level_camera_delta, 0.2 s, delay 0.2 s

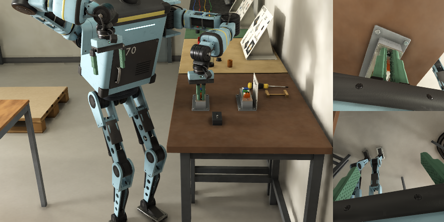R -237 480 1534, 0 100 0, -77 0 -63, 110. L 132 701 1753, 0 100 0, -100 0 -8, 8. Base. Camera 758, -1 40 92, 100 3 0

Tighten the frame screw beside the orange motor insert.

R500500500 L501501500500609500492 B500500500
